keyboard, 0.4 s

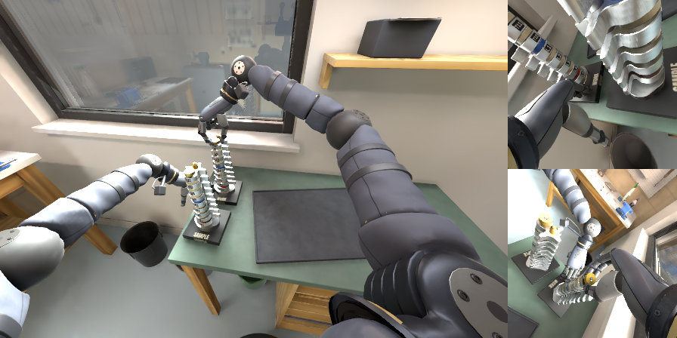R -125 278 498, 1 100 1, -99 1 -15, 20, tips 15 30 124, 24 65 125, 6 65 125, -10 40 60, -21 40 54. L -222 516 452, 2 100 2, -91 2 -42, 96, tips 15 12 123, 21 -104 125, 4 -106 125, -12 -107 122, -28 -104 102. Base. Head -29 39. Camera 550, 0 63 78, 100 0 0

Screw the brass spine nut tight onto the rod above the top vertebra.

R> s1 e37 x15 thumb 0 3 -2 index 0 -2 0 middle 0 -2 -1 ring 0 1 -1 little -1 1 -2
